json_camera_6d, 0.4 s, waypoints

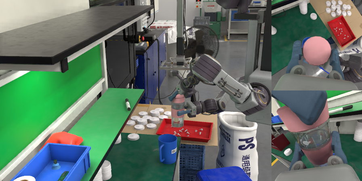R 205 98 1591, -98 11 -18, -21 -33 92, 70. L 208 30 1565, -32 52 79, 85 -20 48, 72. Base. Camera 937, -4 -94 -33
{"right": {"position": [0.205, 0.098, 1.591], "rotation": [-0.042, -0.939, -0.341, -0.208, -0.326, 0.922], "gripper": 0.070}, "left": {"position": [0.208, 0.030, 1.565], "rotation": [-0.413, -0.829, 0.377, 0.851, -0.203, 0.485], "gripper": 0.072}, "base": [0.000, 0.000, 0.000]}

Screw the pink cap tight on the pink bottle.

{"right": {"position": [0.205, 0.097, 1.591], "rotation": [-0.041, -0.939, -0.341, -0.209, -0.326, 0.922], "gripper": 0.032}, "left": {"position": [0.206, 0.026, 1.565], "rotation": [-0.494, -0.674, 0.550, 0.842, -0.213, 0.496], "gripper": 0.072}, "base": [0.000, 0.000, 0.000]}
